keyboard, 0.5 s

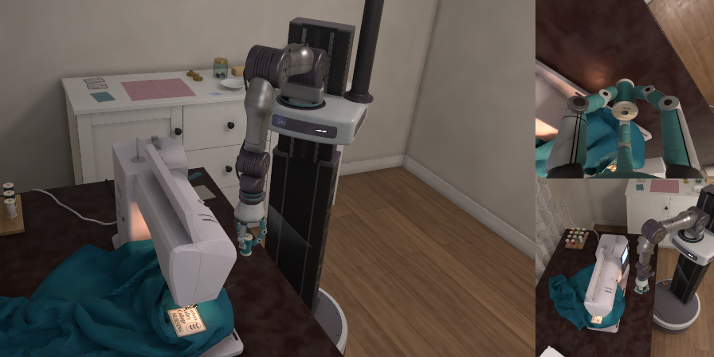R 7 800 1119, -2 100 -4, 65 -2 -76, 23, tips 0 -18 123, 16 9 123, -16 10 123. Camera 898, 4 48 88, 100 -8 0

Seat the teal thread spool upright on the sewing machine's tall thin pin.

> a22 r119 w6 e7 x15
